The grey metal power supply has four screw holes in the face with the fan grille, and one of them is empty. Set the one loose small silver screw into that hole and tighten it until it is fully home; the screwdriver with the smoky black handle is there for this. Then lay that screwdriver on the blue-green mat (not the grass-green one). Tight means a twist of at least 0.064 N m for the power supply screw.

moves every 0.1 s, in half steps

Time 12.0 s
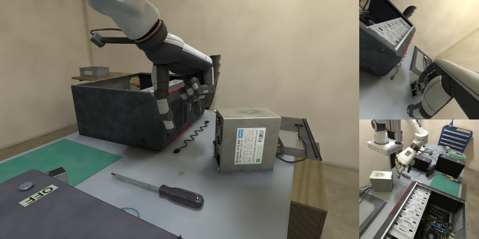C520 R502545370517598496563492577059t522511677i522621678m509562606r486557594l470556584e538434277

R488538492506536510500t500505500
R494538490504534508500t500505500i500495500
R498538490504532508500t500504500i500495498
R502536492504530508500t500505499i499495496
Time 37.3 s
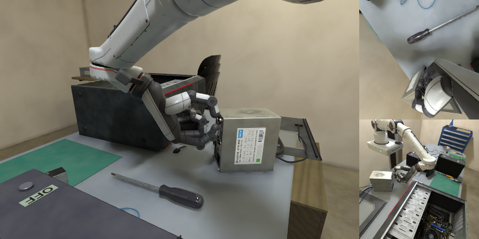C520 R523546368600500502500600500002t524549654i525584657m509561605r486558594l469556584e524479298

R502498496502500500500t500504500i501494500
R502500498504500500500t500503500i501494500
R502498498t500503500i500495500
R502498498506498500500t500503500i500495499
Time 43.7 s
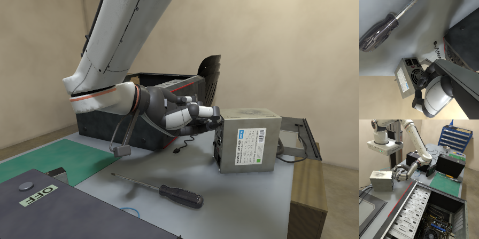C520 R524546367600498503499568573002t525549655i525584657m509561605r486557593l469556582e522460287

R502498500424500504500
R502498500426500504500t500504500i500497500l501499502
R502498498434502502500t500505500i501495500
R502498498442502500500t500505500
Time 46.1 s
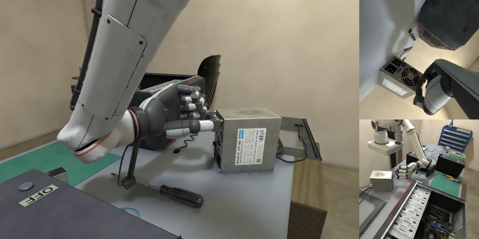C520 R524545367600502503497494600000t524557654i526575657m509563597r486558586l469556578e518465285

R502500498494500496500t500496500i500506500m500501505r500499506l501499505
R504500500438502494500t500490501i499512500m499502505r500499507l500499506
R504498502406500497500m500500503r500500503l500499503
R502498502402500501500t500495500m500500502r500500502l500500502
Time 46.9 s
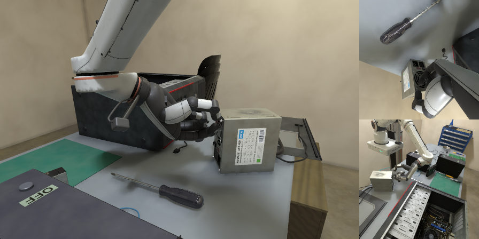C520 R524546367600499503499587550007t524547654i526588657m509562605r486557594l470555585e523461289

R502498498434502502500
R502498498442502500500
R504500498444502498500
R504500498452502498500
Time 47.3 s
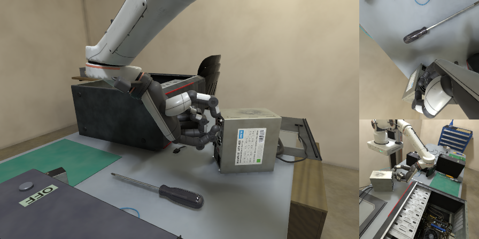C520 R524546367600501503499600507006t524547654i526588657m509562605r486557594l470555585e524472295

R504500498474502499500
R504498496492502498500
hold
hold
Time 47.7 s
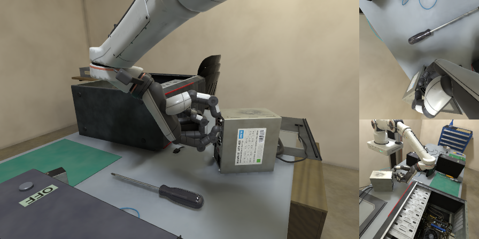C520 R524546367600500503500600499006t524547654i526588657m509562605r486557594l470555585e525478297

hold
R502498496502500500500t500503500i500497500
R502498494504500500500t500505500i500496500
Ri500496500
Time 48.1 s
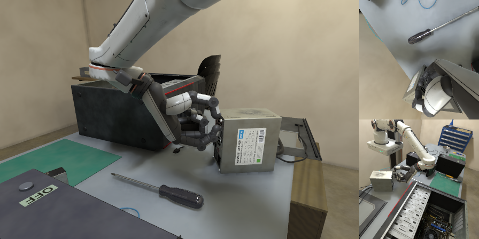C520 R524546367600500502500600501001t524550654i526585657m509562605r486557594l470555585e525477297

R500498496502500500500t500503500i500496500
R502500498504500500500t500502500i500496500
Rt500502500i500496500
R502498498t500503500i500496500
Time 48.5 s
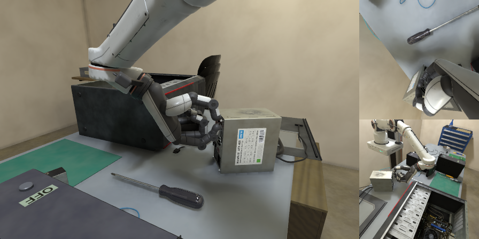C520 R524546367600500502500600503000t524553654i526581657m509562605r486557594l470555585e524476297

Rt500503500i501496500
Rt500504500i501495500
Rt500504500
Rt500504500
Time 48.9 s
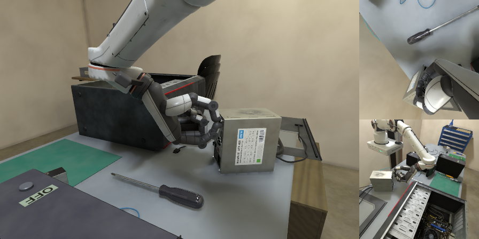C520 R524546367600500502500600503000t524557655i527576658m509562605r486557594l470555585e524476297

R502498498502500500500t500500499i500499499
Rt500501499i500497498m500500498r499500497l501500498
R502498498504500500500m500500496r500500496l501500496
Rt501504499i501495498m500500495r500500496
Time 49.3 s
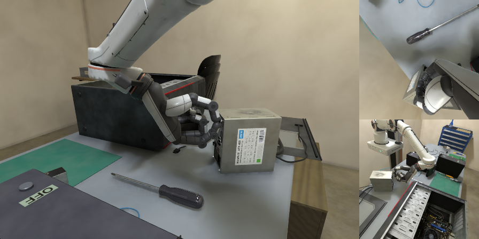C520 R524546367600500502500600505000t524557654i526576657m509562602r486557591l470555582e524475297

Rt501503499i501496498m500500495r500500496l501501496
Rt500501500i500498499m500500496r500500496l501501496
Rm500500496r500501497l500501497
Rm500501498r499502498
Rl500501500
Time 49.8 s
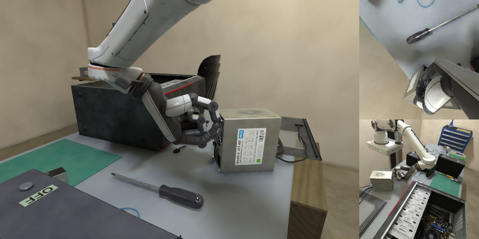C520 R524546367600500502500600505000t524558654i526576657m509562596r486558586l470557577e524475297

Rt500498499i500501499m500500502r500501501l500500502
Rt500493500i499507499m500500503r500498504l501498504
Rt500490501i499511500m500502505r500497505l501498505
Rt500492501m500502505r500498504l501498504
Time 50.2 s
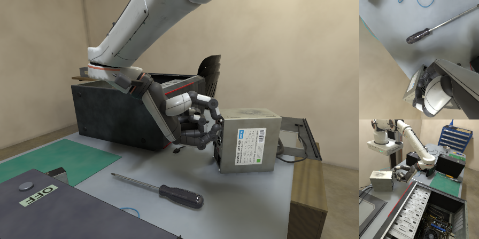C520 R524546367600500502500600505003t524550655i525585657m509564600r486556590l470555582e524475297

Rm500500503r500500503l500500503
Rm500499502r500501502
Rm500499502r500501502
hold
Rm500499502
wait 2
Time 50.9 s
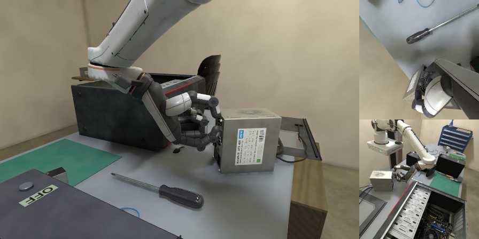C520 R524546367600500502500600505006t524547655i525587657m509562605r486557594l470555584e524475297

R504500498494500500500
R506500500490500500500
hold
R502500498498500500500
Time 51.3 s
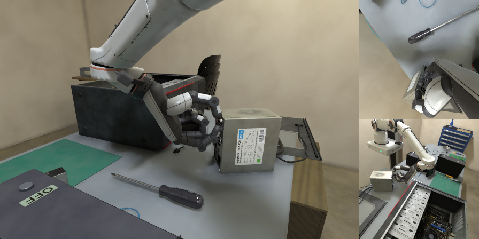C520 R524546367600500503500600501006t524547655i525587657m509562605r486557594l470555584e525477297

hold
hold
hold
Rt500505500i500496500
R502498498502500500500
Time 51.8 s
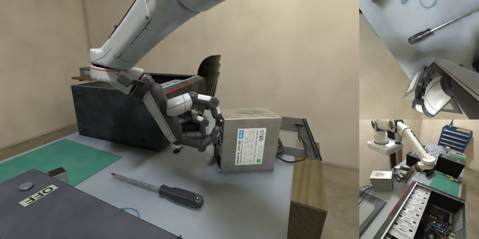C520 R524547367600500503500600500002t524550655i525585657m509562605r486557594l470555584e525477297

R502498498504500500500i500496500
Rt500503500i500496500
R502498498502500500500t500503500i501496500
R502498498504500500500t500499500i501496500
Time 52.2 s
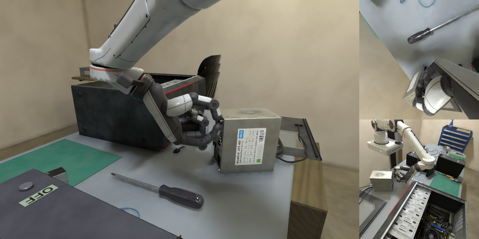C520 R524546367600500502500600503000t524553655i526581657m509562605r486557594l470555584e525477297

Ri500496499
R502498498502500500500i500496499
R502498498504500500500t500501499i500500499
Rt501504498i501499498m500500499r500501499l501500499
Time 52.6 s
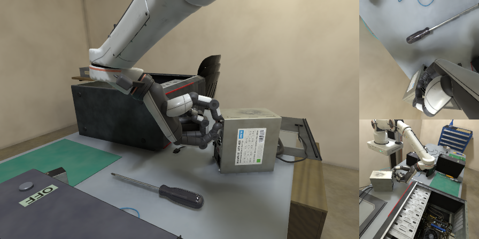C520 R524547367600499502500600505000t524552655i526578656m509562605r486557594l470555584e525476297

Rt500505500i500497501m500500501r500501500l501500500
Rt501501500i500501501m499500500
Rt501503498i500500499m500500498r500500499l500501499
Rt501505497i501498497m500499495r500500496l500500496
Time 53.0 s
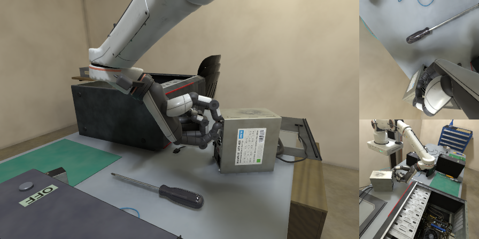C520 R524546367600500502500600505000t524553655i527577655m509562604r486557593l470556583e525475297

Rm500500495l501500496
R500498496502500502500i500497499m500500495r500500496l501501496
R498500496506500502500t501506497m500500495r500500496l501501496
R498498496528500501500m500500496r499500496
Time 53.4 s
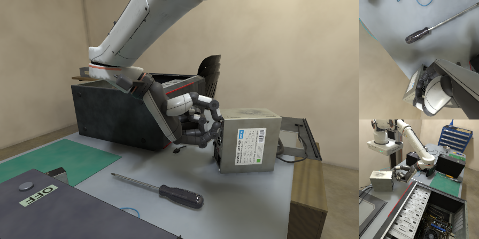C520 R524546367600500502500600510000t524553655i527575655m509562597r486557587l470557578e525474296

R500498496550500502500i501497499m500500496r499501496l500501497
R500498496560498502500t501506497m500500496r500501496l500501497
R498500496564498502500t501506498i500498500m500500496r500501496l500501497
R498500496572500502500m500501496r500501497l500501497
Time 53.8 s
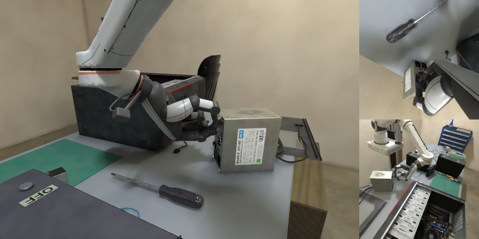C520 R524546367600500502499585553000t524555654i527573655m509562592r486558582l470558574e524462290

R500498498576500502500i500498500r499502497l500501498
R500498498582498501500t501506497i500497499m500502498l500501499
R500498498588498501500r499502499l500501499
R500498496594498501500t501502500i500501501m500501499r500502499
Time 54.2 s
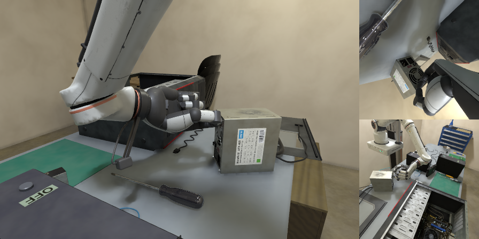C520 R524545366600501502498537593000t524556654i527573655m509564589r485560580l469559572e521459285

R500498498598500499500m500499502r500500501l501499502
R500500498580500499500m500499505r500499503l501498503
R500502498540498497500t500504498i500498499m500499505r500499504l501498504
Rt501506497i501495498m500500502r500500501l501500501
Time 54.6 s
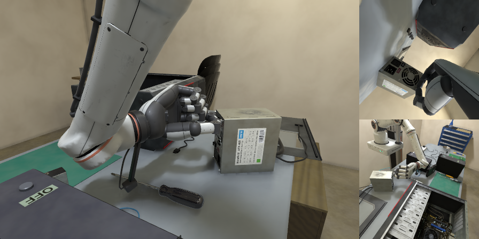C520 R524545366600502503497492600000t524556655i527574656m509563594r486559583l469557576e517466285

Rm500501498r500501498l501501499
Rt501506497m500501497r500501497l500501498
Rt501505498i500498499m500500499r500500499l500500499
Rt501499499i499504500m500500503r500498504l501498503
Rt500493500i498511501m499498509r500498506l501498505
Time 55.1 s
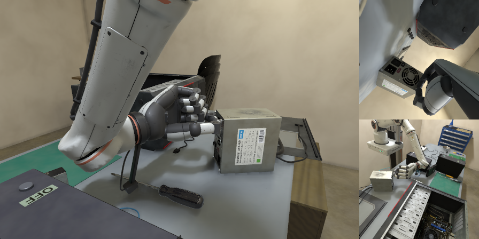C520 R524545366600500503497493600000t524556655i527574656m509563592r486559583l469558575e517467285

Rt500491500i498512501m500499506r500498510l501498509
Rm500500503
Rt500497500m500500503r500499506l500499505
Rl500500502
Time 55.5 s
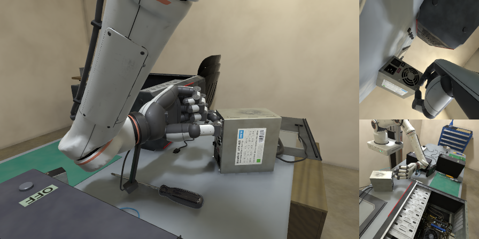C520 R524545366600500503497493600005t524547655i525586657m509562599r486557593l470555584e517467285

Rm500500503
Rm500500503
Rm500500503
Rm499500503
hold
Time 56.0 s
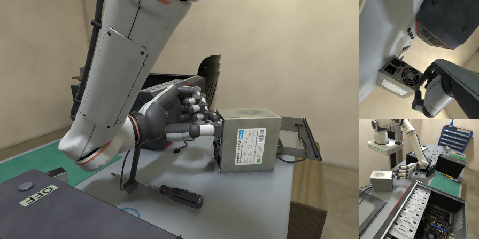C520 R524545366600500503497493600005t524547655i525586657m509561604r486557594l469555585e517467285

hold
R504498500458502499500
R504498500414502497500
R504496500402500499500
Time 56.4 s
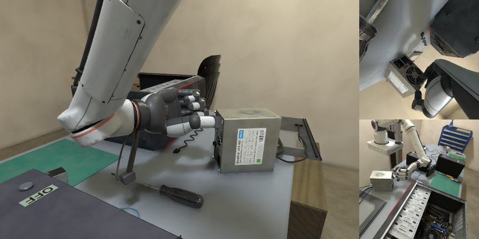C520 R524545366600498502499534594005t524547655i525586657m508561605r486557594l469555585e519462285

R504500500408500503500
R504498500414500503500
R504498500420500503500
R502498500426502504500
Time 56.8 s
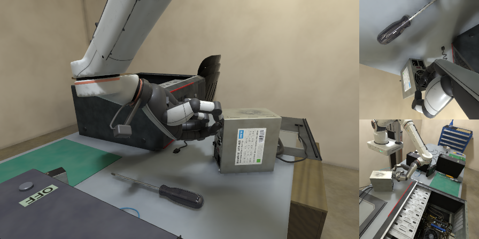C520 R525546367600499503499583555005t524547655i525586657m508561605r486557594l469555585e524460288

R502498500430502502500l501500500
R504500498438500500500
R504500498444500500500
R504500498446502498500i501500500
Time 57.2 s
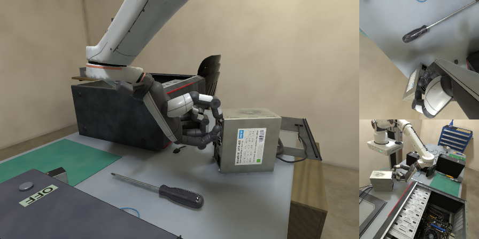C520 R525546367600501504499599511005t524547655i525586657m508561605r486557594l470555585e525469295

R504500498464502499500
hold
R502496496498502498500
Ri499500500
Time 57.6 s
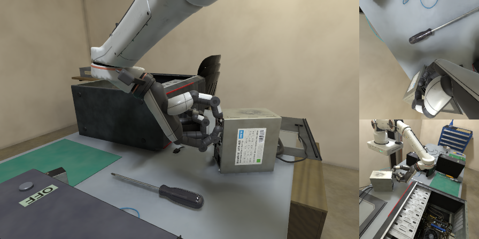C520 R525546367600500503500600499006t524547655i526587657m508562605r486557594l470555585e525476297

hold
hold
R502500498502500500500t500504500i500495500
R502500498504500500500t500505500
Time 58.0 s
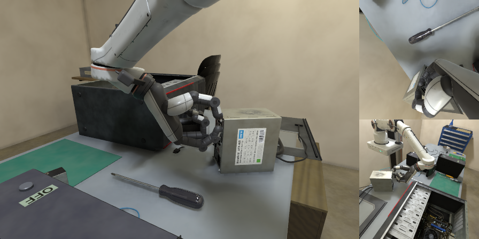C520 R525546367600500503500600500002t524549655i525585657m508562605r486557594l470555585e525476297

R502498498i500494499
R502496498504500500500t500503500i501494499
Rt500503500i501494500
R502498498502500500500t500503500i501495500
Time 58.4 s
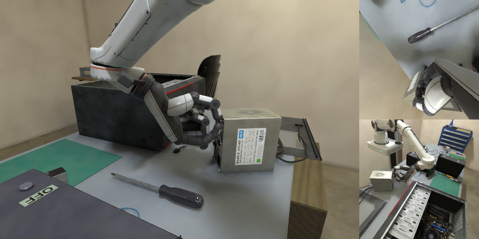C520 R525546367600500503500600503000t524553655i526578657m508561605r486557594l470555585e525475297

R502498498502500500500t500503500i501495500
R502498498504500500500t500500499i500499499r500500499
Rt501502498i500498498m500500497r500501496l500501497
R502500498502500500500m501500495r500500496l500500496
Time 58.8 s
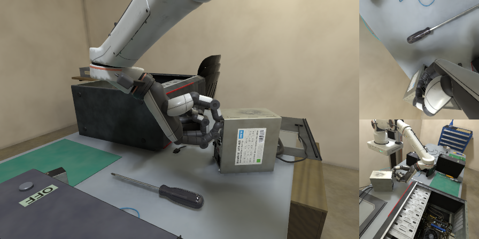C520 R525546367600500502500600505000t525554654i527576656m509562603r486557592l470556583e525474297

R502498498502500500500t500504499i500496499r500500496l501500496
Rt500503499i500497499m500500495r500500496l501501496
Ri500498499m500500496r500500496
Rm500500496r500501497l500501497
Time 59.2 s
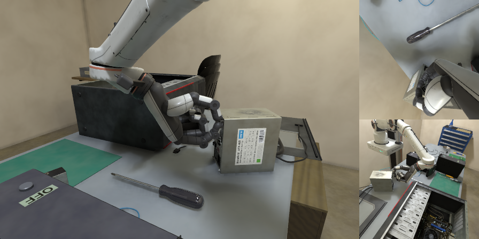C520 R525546367600500503500600505000t524554654i526576656m509562597r486557587l470557578e525474297

R502498498504500500500m500501498r499501498
R502498498526500501500t500502499r499502498
R502498498550500502500
R502496498562500502500t500503499
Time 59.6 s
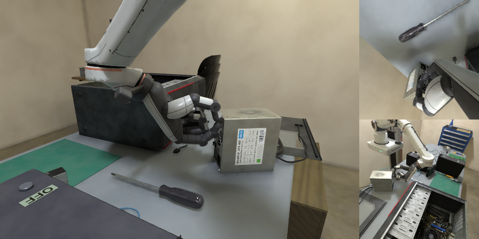C520 R525546367600499502500595530000t524554654i526576656m509563595r486559585l470557577e525468294

R502496498566498502500i501497499m500500498r500501499l500501499
R502496498570498502500r500501498
R500496498576498502500
R500496498582498503500i500497499
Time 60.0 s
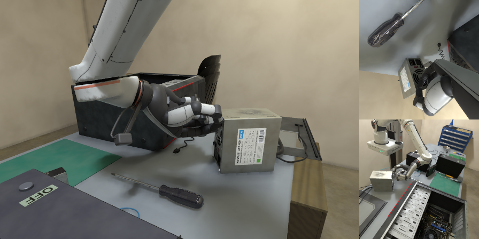C520 R525546367600500502499565576000t524555654i527575656m509563594r486559583l469558576e523459288

R500496496588498501500t501503499m500500501r500500501l501499500
R502496496592500499500l501499501
R502498496598500499500
R500498496578498499500
